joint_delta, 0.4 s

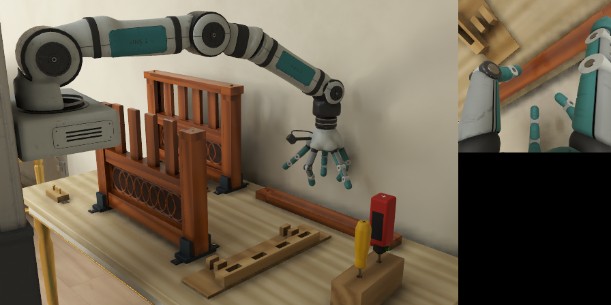R joints 6 79 41 0 60 -15, 780 -70 131, -1 0 -100, 99 16 -1, 80, tips 0 -48 146, 112 -36 130, 28 39 147, -28 39 147, -112 -36 129. Torso joints 756. Base. Camera -218 -1111 650, 52 80 -30, 84 -55 -1

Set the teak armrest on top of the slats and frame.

R500517486500493501501t500499500i501500499m500500500r500500500l500500500
